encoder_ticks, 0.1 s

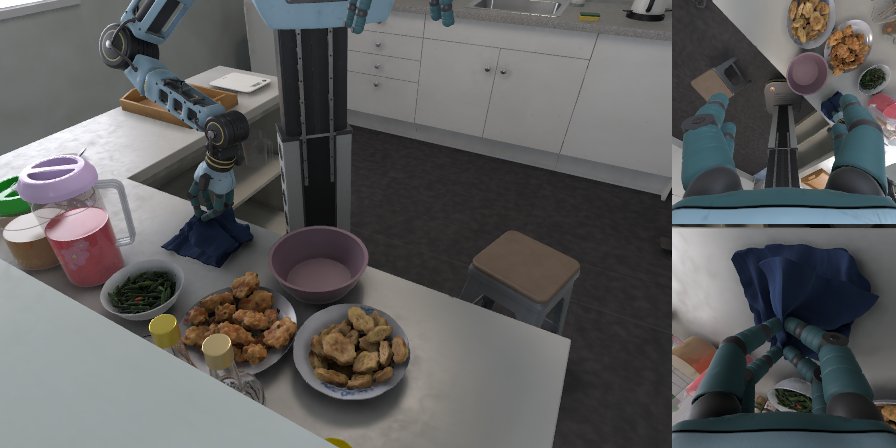R joints -19 48 -29 117 20 -93 -8, 229 -330 89, -15 -32 -93, 63 70 -34, 0, tips 18 -8 131, 19 7 132, -19 6 132, -19 -9 132. L joints 114 7 -95 67 -67 98 -30, 495 -5 535, 0 0 -100, 0 -100 0, 112, tips 19 66 131, 19 -66 131, -19 -66 131, -19 66 131. Torso joints 903. Camera 1120 -270 678, -77 21 -60, 27 96 -1
1835,2597,1722,3377,2277,987,1958,0,18,-8,131,19,7,132,-19,6,132,-19,-9,132,3349,2132,971,2812,1285,3163,1711,112,19,66,131,19,-66,131,-19,-66,131,-19,66,131,903

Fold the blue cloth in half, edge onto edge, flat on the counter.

1796,2627,1735,3374,2284,1030,1955,0,18,21,113,19,-32,101,-19,-34,100,-19,31,102,3349,2132,971,2812,1285,3164,1711,112,19,66,131,19,-66,131,-19,-66,131,-19,66,131,903
